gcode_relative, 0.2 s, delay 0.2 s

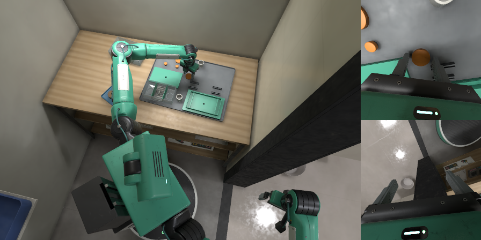R 434 -335 1092, 0 0 -100, -53 85 0, 110. L 573 513 830, 1 0 -100, 35 -94 1, 52. Base. Camera 111 -166 2014, 19 34 -92, 85 -52 -1

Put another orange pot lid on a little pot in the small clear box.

T2 G91 G1 X0.0 Y0.1 Z-1.1
